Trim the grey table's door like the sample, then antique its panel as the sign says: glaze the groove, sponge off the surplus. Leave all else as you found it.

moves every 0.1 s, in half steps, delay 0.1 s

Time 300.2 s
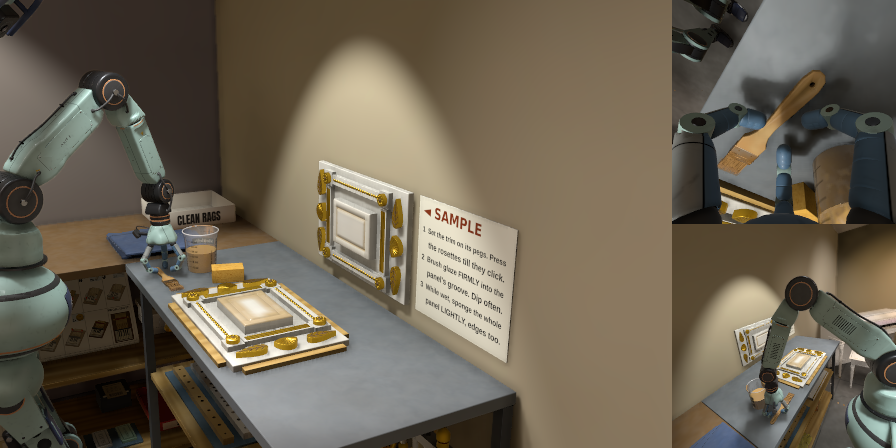C516 R371685762505600495576500565042t500471633i525514632m475514632e344546733

R500456500
R500456500498500499500
R500470500
R502486501
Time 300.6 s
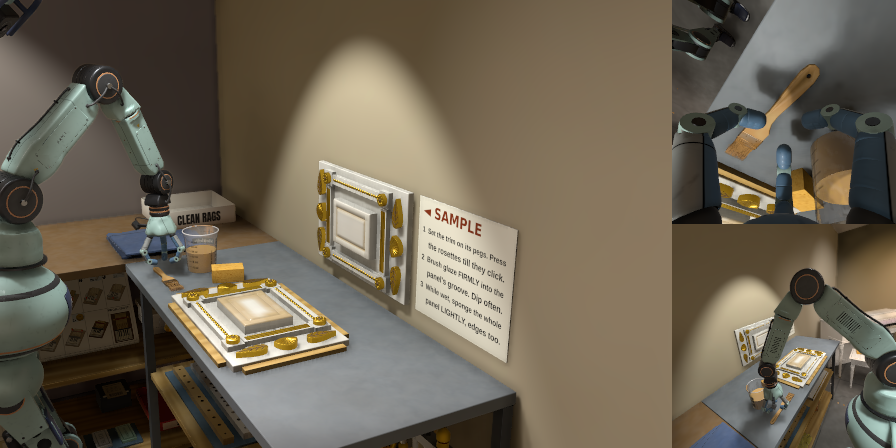C516 R371677762505600494576500565042t500471633i525514632m475514632e341541730

hold
hold
R500500500
hold
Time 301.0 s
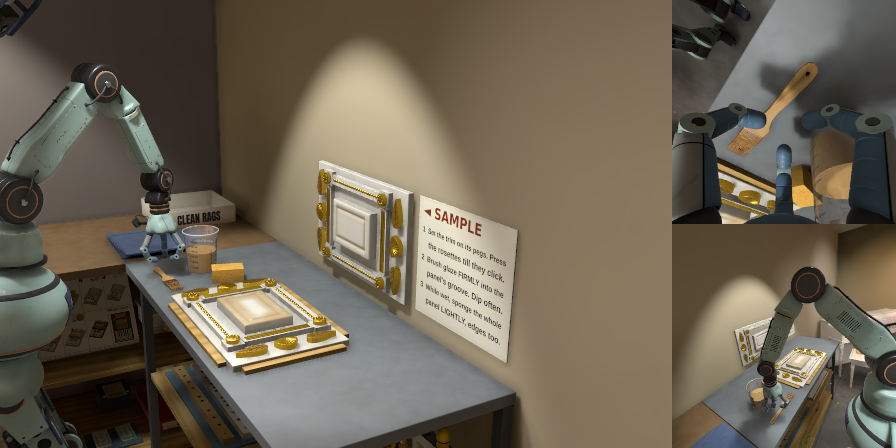C516 R371676762505600494576500565042t500471633i525514632m475514632e340540729

Rt500494505i505503505m495503505
Rt500482512i520511514m480511514
Rt500463515i531518515m469518515
Rt500459509i535520509m464521509
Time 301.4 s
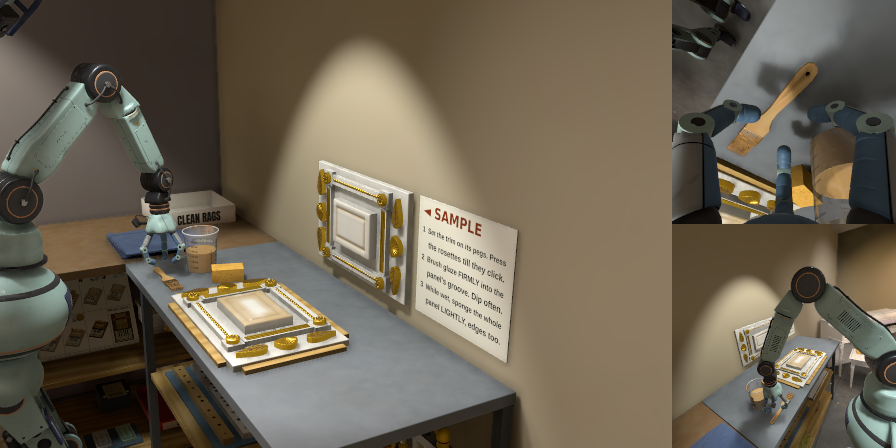C516 R371676762505600494576500565068t500459642i537521643m463521643e340540729

Rt500469502i524514502m476514502
Rt500484498
Rt500492498i508505498m493504498
Rt500495498m495503498
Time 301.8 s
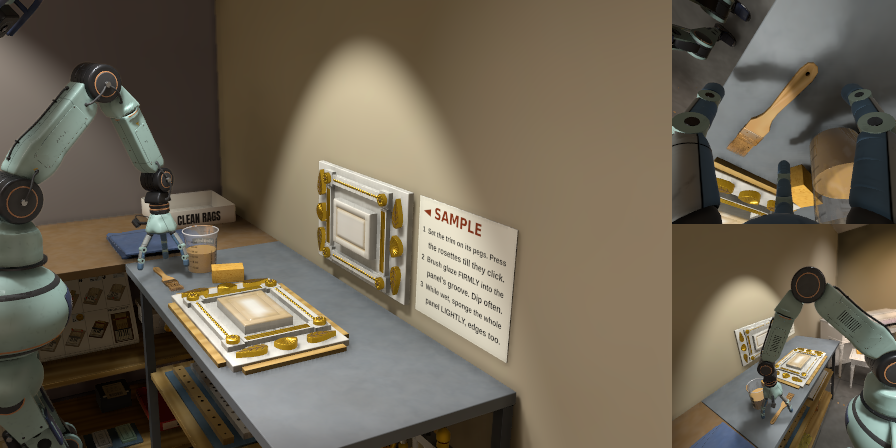C516 R371676762505600494576500565139t500421648i567538648m434538648e340540729

Rt500497499
R500498500t500503500i499500500m500500499
R497488496t500508502i495497502m505497502
R491476491t500503500i498498500m502499500
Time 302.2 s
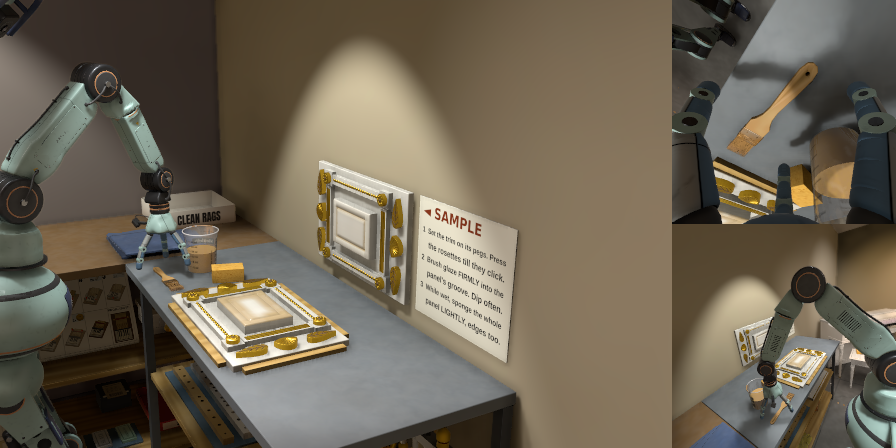C516 R371676762505600494576500565142t500420647i570541647m431540647e340540729

R481468480t500503501i496498501m504497502
R473466474t500498499i501500499m499501499
R475466475500504500500t500502501i498499501m503498501
R483470481500506500500t500499499i502501499m498501499
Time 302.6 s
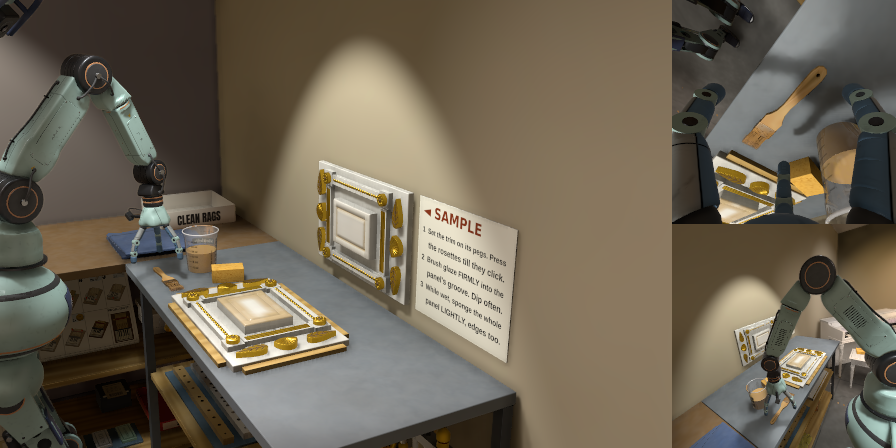C516 R367669757505600494576500565139t500422647i567538648m433538648e336534724

R498480483499510502500i501501499
R512488479499514502500t500504499i498499499m503498499
R529492468502524501500t500512500i491495499m509495499
R541494454502536501500t500512500i491495500m509495500
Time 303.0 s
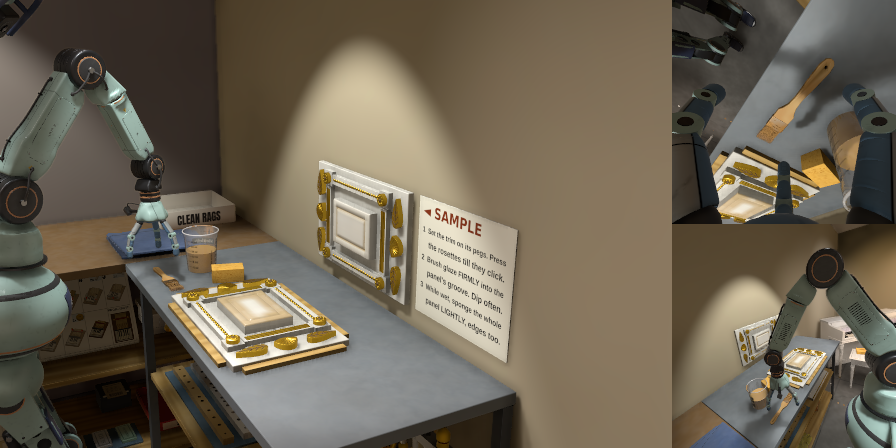C516 R367665753504600494582500558134t500425647i566538647m435537647e334531719

R554498439502552501500t500509500i491495500m509495500
R564498430502566501500t500505500i491495500m510494500
R572500428502580501500t500504500i491495500m509495500
R579500432501590498500t500505500i497498500m504498500
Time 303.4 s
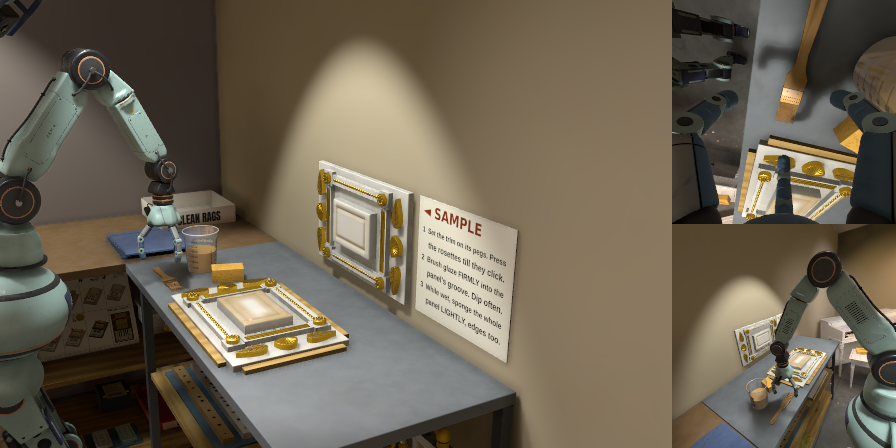C516 R380664739501600495598500518107t500437647i553531647m448530647e339530713

R587500450501590498500t500506500i497498500m503498500
R593500472501590498500t500497500i498499500m503498500
R596502500502590496500t500500501i492495500m509495500
R598502525502588496500t500503500i498499500m501500500
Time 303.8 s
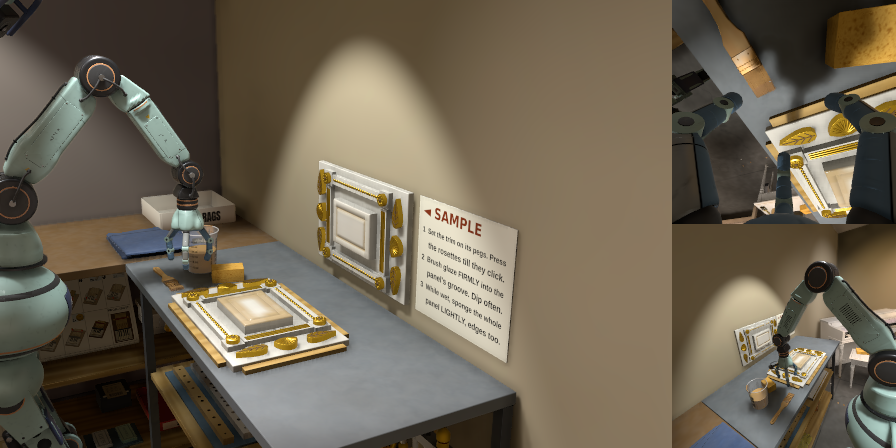C516 R399664730498600497587501451099t500440647i549529647m452527647e349534707

R594502545502584496500t500504500i498499500m501499500
R588502556500578496500t500504499i502501499m496502499
R576500556500564496500m497501500
R561500547502546496500i501501500
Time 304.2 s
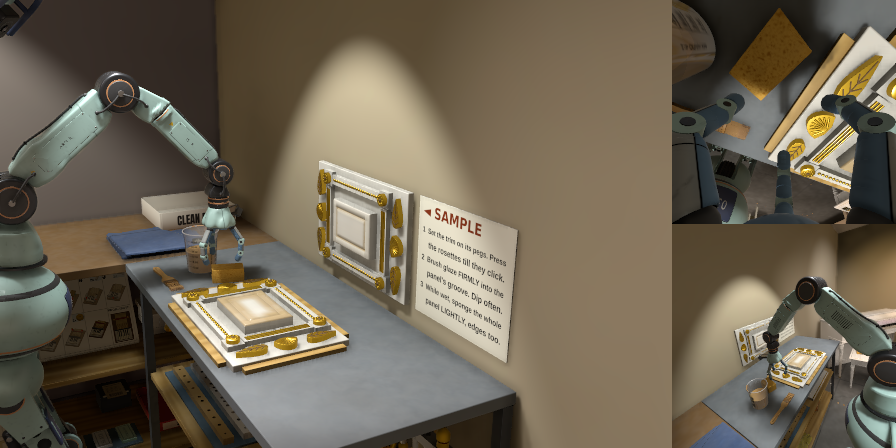C516 R419664740498600499543500410093t500444647i547527647m453527647e360544711

R542502539502530496500m499501500
R521504532499518497500
R493508526
R472510521501502498500
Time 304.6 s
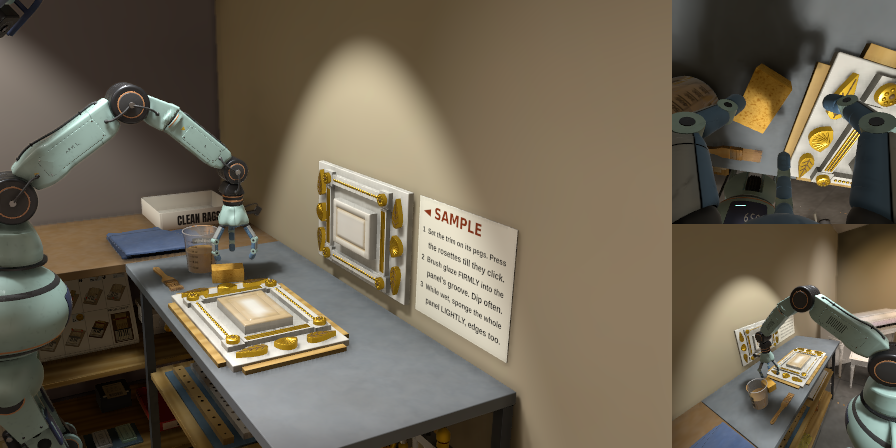C516 R427665748500600499523500403095t500445646i548528647m452528647e364552715

R467508514
R475506509
R486504504
hold
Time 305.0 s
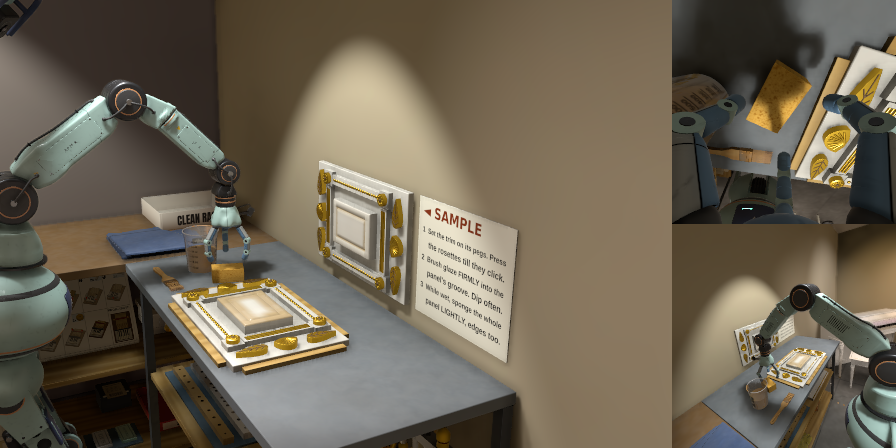C516 R421666751500600500523500403095t500445646i548528647m452528647e362550717

hold
R500508500t500499500i501500500
R502520501
R506532501500502500500
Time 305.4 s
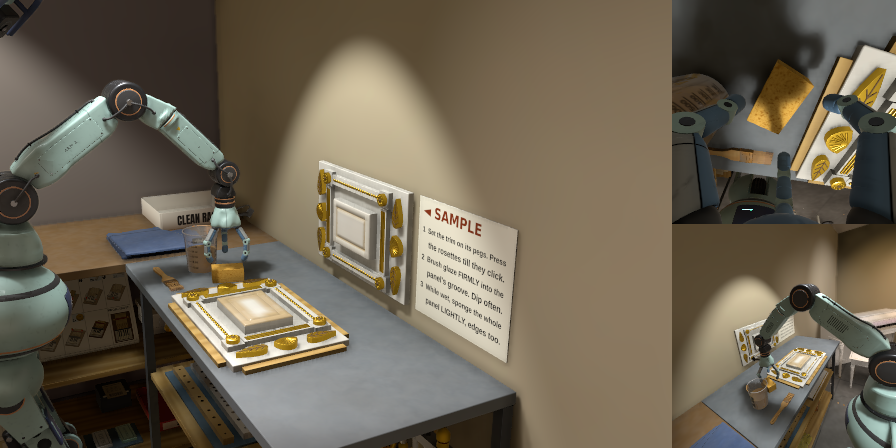C516 R421668751500600500523500403095t500445646i548528647m452528647e362551717

R506540501
R504544502500502500500
R502542501
R500532500
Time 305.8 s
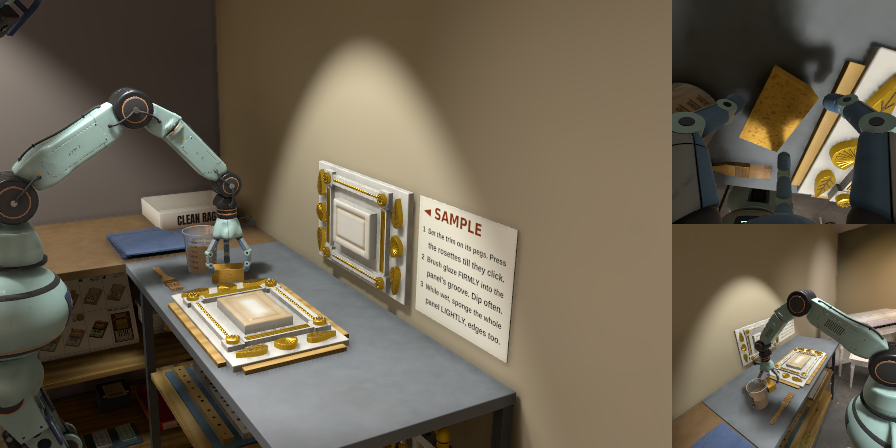C516 R422676751500600500521500402096t500444647i548528647m452528647e365556719

R500520500
R498510499
hold
R500500500
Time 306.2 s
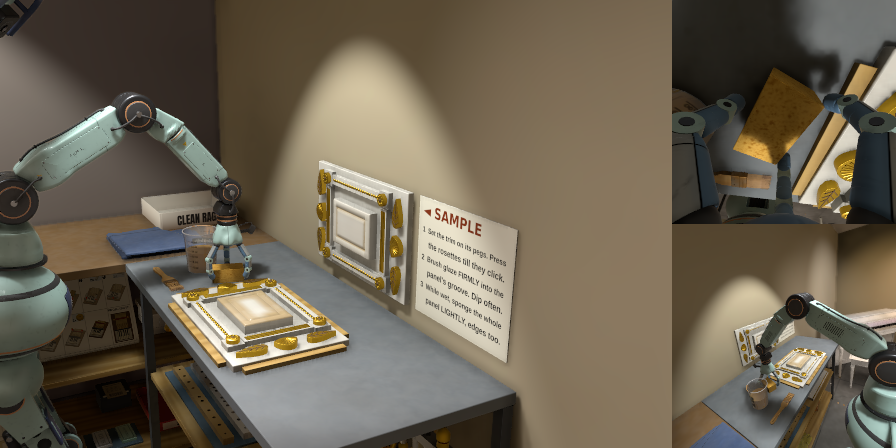C516 R422680751500600500521500402096t500444647i548528647m452528647e367559720

Rt500506500i495497500m505497500
Rt500512500i490494500m510494500
Rt500511500i490494500m510494500
Rt500511500i490494500m510494500
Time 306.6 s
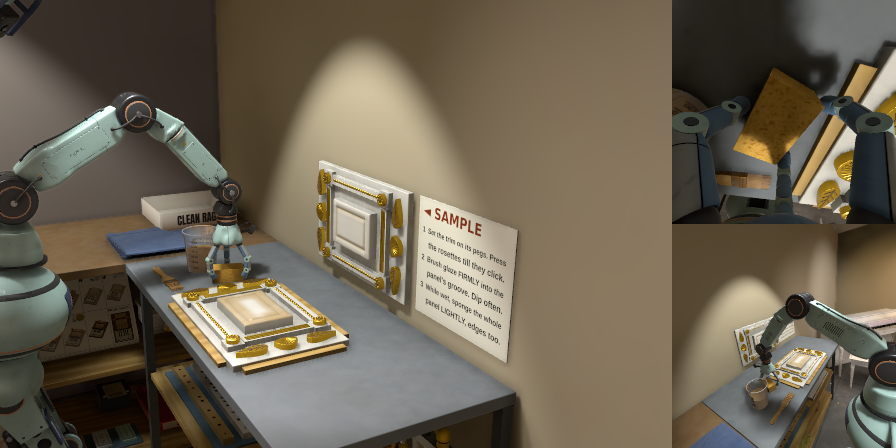C516 R422680751500600500521500402080t500452647i542524647m458524647e367559720

Rt500502500i497498500m503498500
Rt500506499i492495499m508495499
Rt500511498i486492497m514492497
Rt500512498m514492497
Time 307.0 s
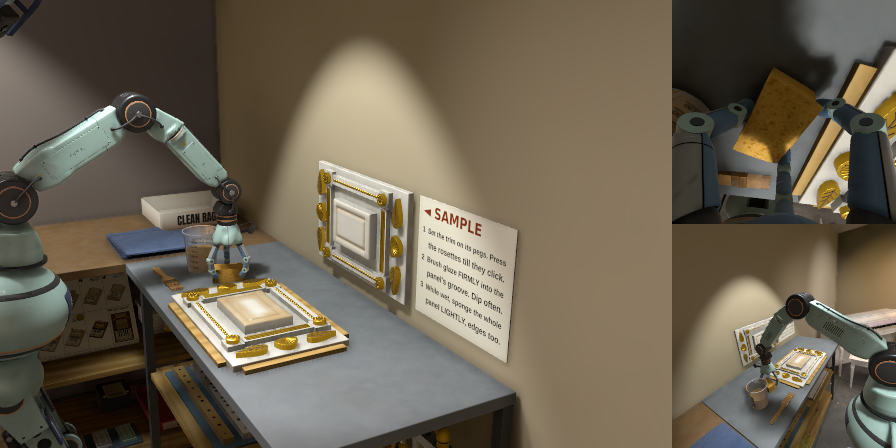C516 R422680751500600500521500402069t500457646i537521647m463521647e367559720

Rt500512498i487493497m513492497
Rt500512498i489493497m511493497
Rt500510498i491494498m509494498
Rt500507499i495496499m505496499
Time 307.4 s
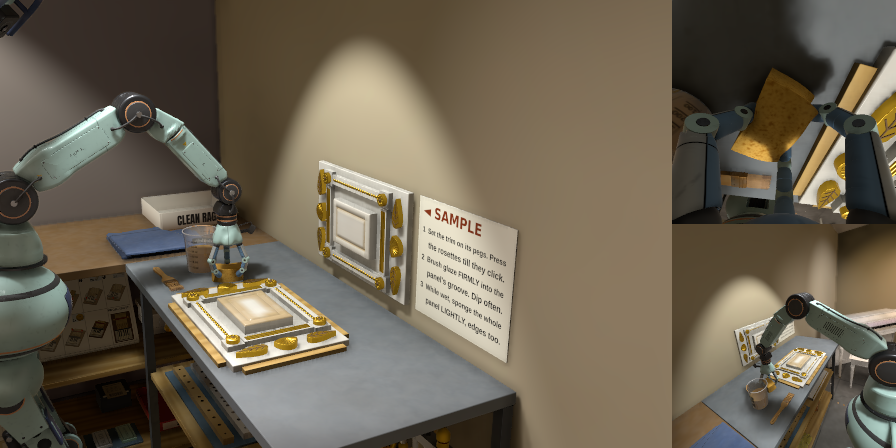C516 R422680751500600500521500402051t500464646i528517645m472517645e367559720

Rt500505500i497497500m503498500
R500498500t500503500i499498500m501499500
R500490500i499499500m501499500
R500478500500498500500i499498500m501498500
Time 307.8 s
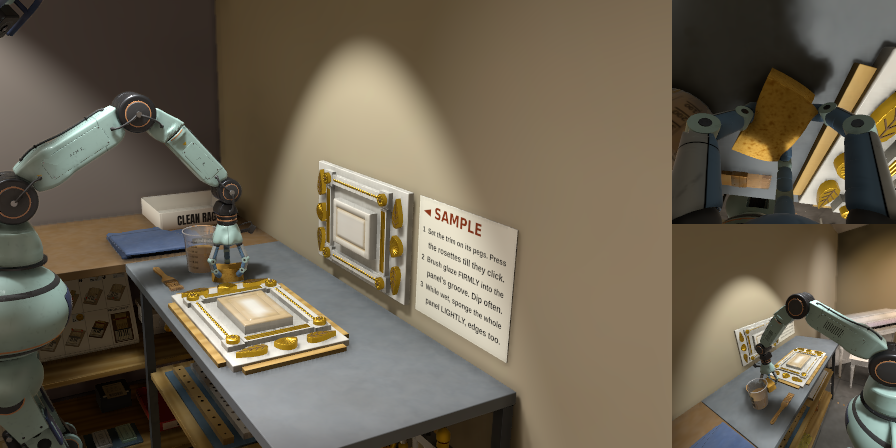C516 R422680751500600500521500402054t500463647i529518646m471518646e367558720

R502460496500496500500i499498500m501498500
R505448491500494500500t500503499
R511444476500494500500
R516448459499492502500i498498499m502498499
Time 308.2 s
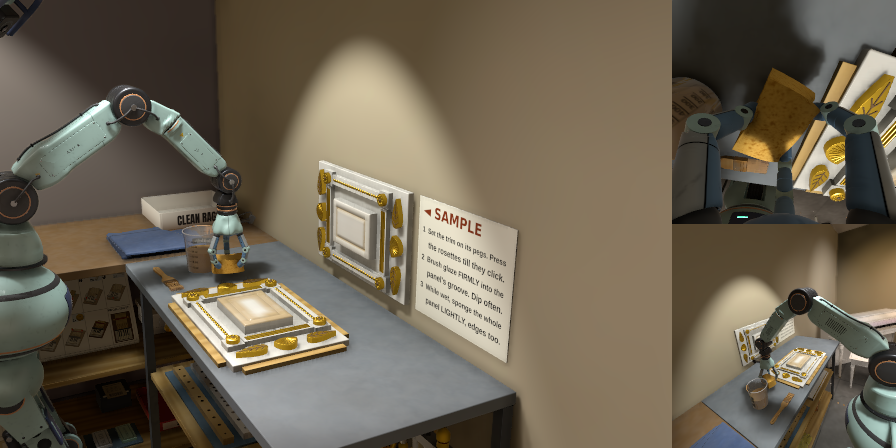C516 R423671750500600500525500403057t500463647i531519647m469519647e364554718

R526460437499490502500
R535472421500486500500i498498499
R538484411500486500500
R538494407500486500500m502497500
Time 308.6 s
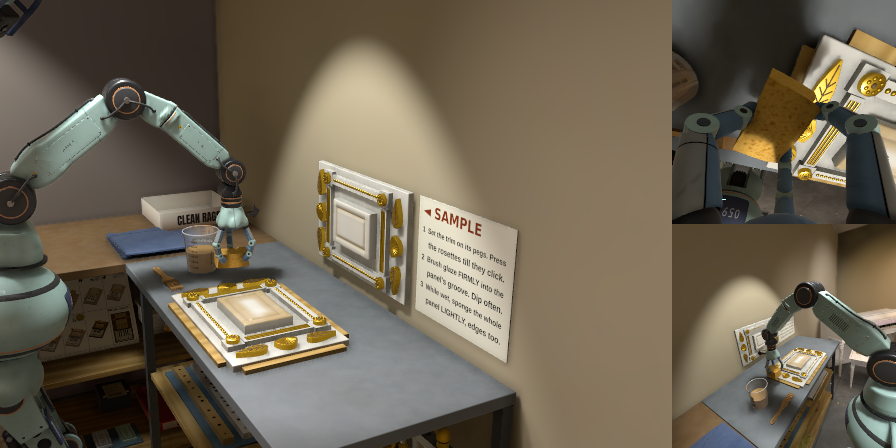C516 R429663735500600500533500406059t500462647i532519647m469520647e364549710

R540500403500484500500
R540502403500484500500
R538500411500486500500
R534500418500490500500
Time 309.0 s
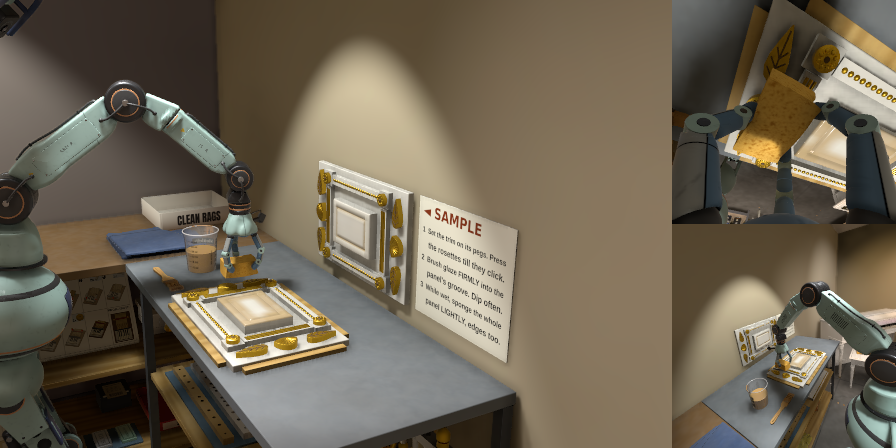C516 R437662714500600501544501410059t500462647i532520647m468520647e368549700

R526500432498492499500
R521500445498494499500
R516500463
R511500476
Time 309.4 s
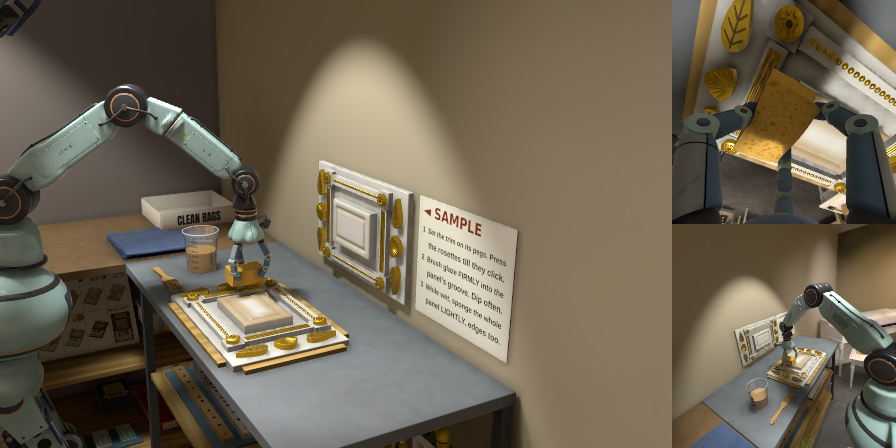C516 R443662700500600500549500413059t500462647i532520647m468520647e371551692

R505500487
hold
hold
R501500503500498500500
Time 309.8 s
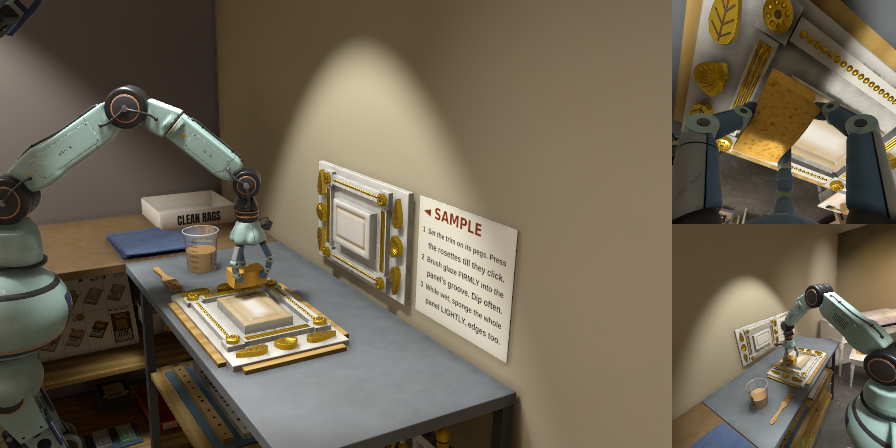C516 R444662698500600500548500413059t500462647i532520647m468520647e372552691

hold
R500500500
R500502500
R500508500
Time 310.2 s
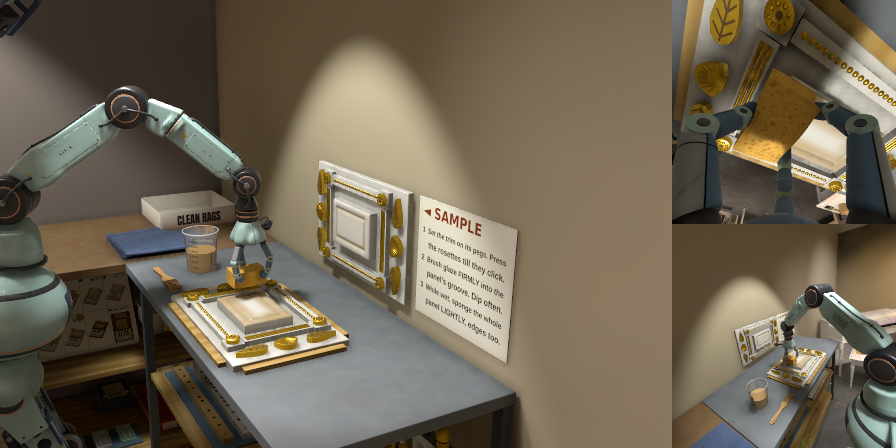C516 R444662698500600500549500413059t500462647i532520647m468520647e372552691

R500516500
R500524500
R500526500
R501520498
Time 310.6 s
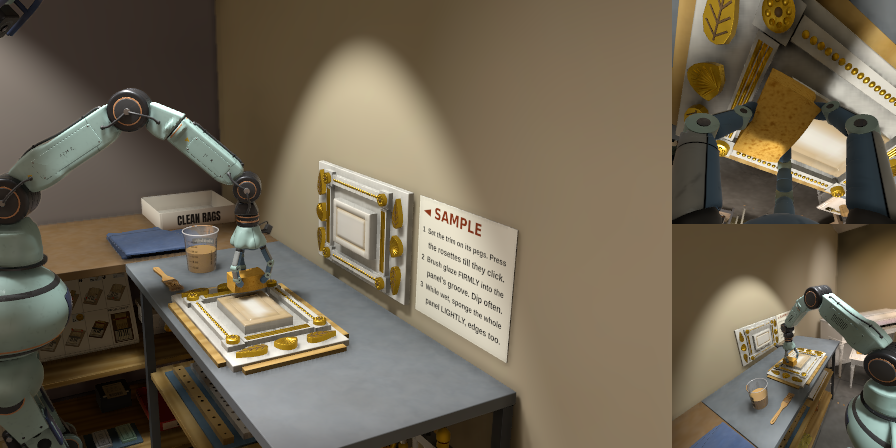C516 R444667698500600500549500413059t500462647i532520647m468520647e373553691

R502514496
R502514496
R502512496
R501508498
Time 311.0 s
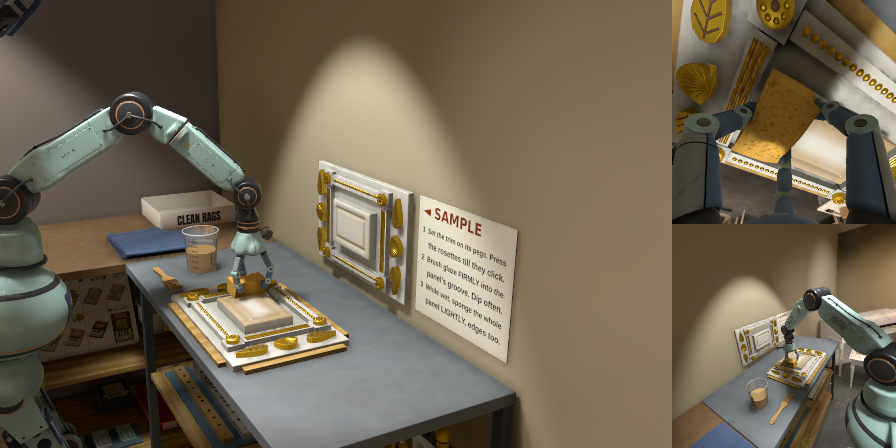C516 R444670697500600500549500413059t500462647i532520647m468519647e375556691

Rm503498499
Rt500504500i498498500
hold
R498502499
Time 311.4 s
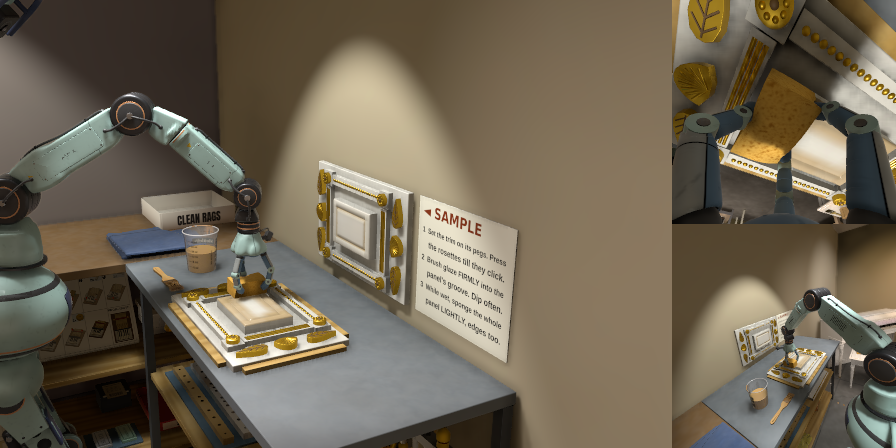C516 R444670697500600500549500413059t500462647i532520647m468519647e375556691

R488498498
R477496496
R460498494
R448500494
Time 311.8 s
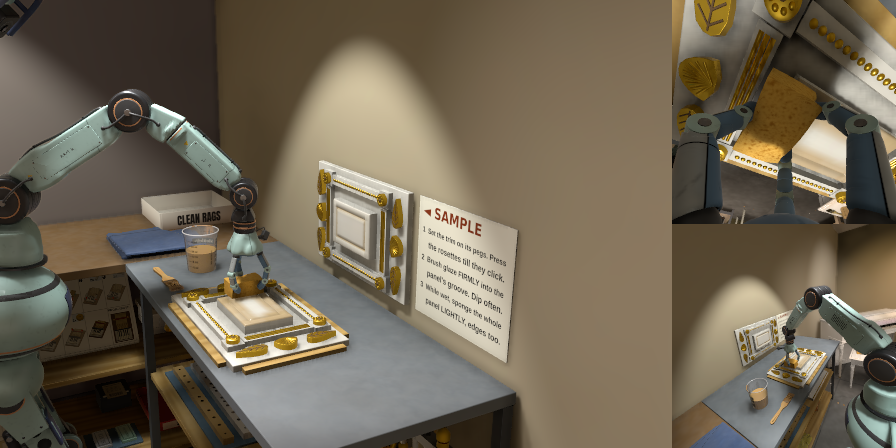C516 R441670697500600500549500413059t500462647i532520647m469520647e374554690

R449500493
R460500489
R483500481
R503500470
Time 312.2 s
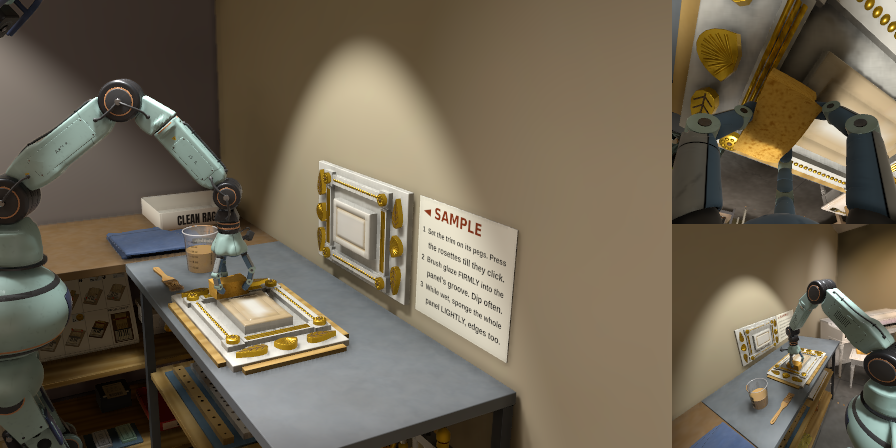C516 R431670695500600500549500413059t500462647i532520647m469520647e369548690

R518500460
R526502453
R528502449
R528502449
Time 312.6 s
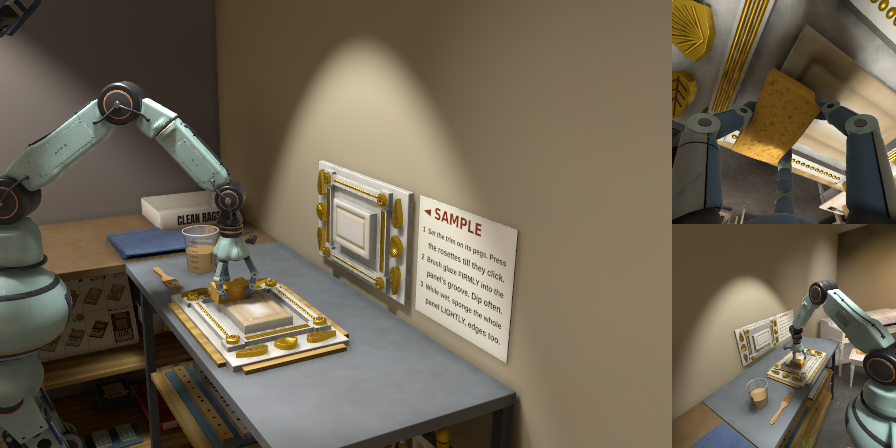C516 R435670686500600500549500413059t500462647i532520647m469520647e370549686

R530502450
R530502450
R530500450
R528502449
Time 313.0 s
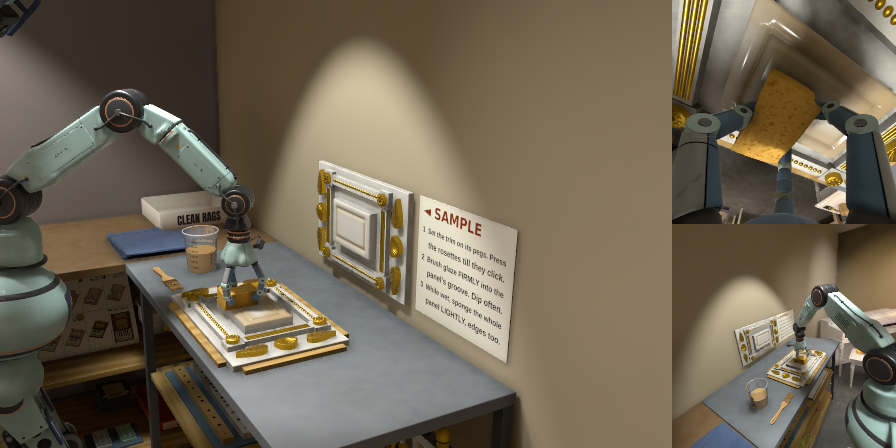C516 R442670675500600500549500413059t500462647i532520647m469519647e374553680

R528502449
R528502449
R530500450
R530502450
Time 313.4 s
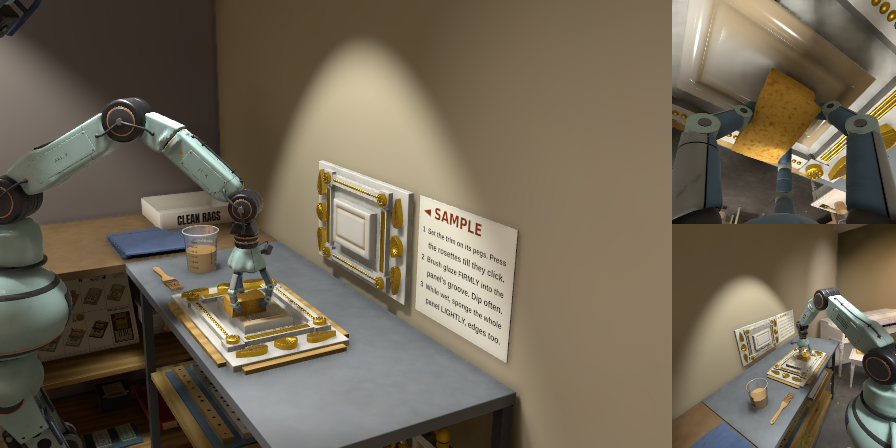C516 R448670664500600500549500413059t500462647i532520647m469519647e377557674

R528502449
R528502449
R528502449
R529502452
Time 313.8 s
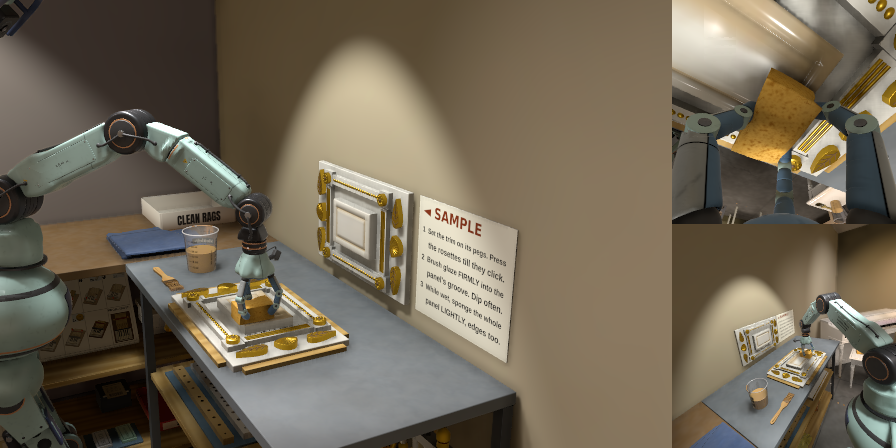C516 R454670652500600500549500413059t500462647i532520647m469519647e380564668

R532502463
R540502474
R548502497
R548502517
